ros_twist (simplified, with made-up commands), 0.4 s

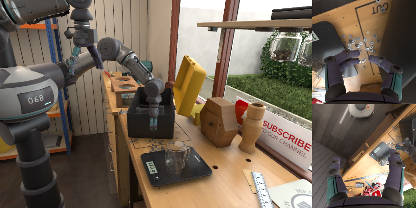R 325 23 357, 0 0 -100, 0 100 0, 83, tips 0 -50 96, 8 49 97, -8 49 97. L 408 262 85, 0 0 -100, -42 91 0, 13, tips 0 13 84, 8 -12 85, -8 -12 84. Camera 722 -346 462, -42 83 -37, 89 46 3

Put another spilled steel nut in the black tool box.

right_twist: {linear: {x: 0.000, y: -0.001, z: 0.000}, angular: {x: 0.00, y: 0.00, z: 0.00}}
right_gripper: {position: 0.083}
right_thumb: {thumb_x: 0.000, thumb_y: 0.000, thumb_z: 0.000}
right_index: {index_x: 0.000, index_y: 0.000, index_z: 0.000}
right_middle: {middle_x: 0.000, middle_y: 0.000, middle_z: 0.000}
left_twist: {linear: {x: -0.023, y: 0.048, z: -0.023}, angular: {x: 0.00, y: 0.00, z: 0.00}}
left_gripper: {position: 0.013}
left_thumb: {thumb_x: 0.000, thumb_y: 0.000, thumb_z: 0.000}
left_index: {index_x: 0.000, index_y: 0.000, index_z: 0.000}
left_middle: {middle_x: 0.000, middle_y: 0.000, middle_z: 0.000}
